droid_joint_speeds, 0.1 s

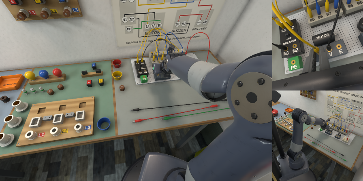R joints -26 20 98 3 21 -4, 531 232 77, 58 30 -76, 46 -89 0, 10. Torso joints 327. Base. Head 20 52. Camera 11 179 545, 58 21 -79, 34 -94 0

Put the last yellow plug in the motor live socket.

[0.01, 0.06, -0.07, 0.02, 0.10, -0.03, 1.00, 0.000, 0.000, 0.000, 0.00, 0.00, 0.00]
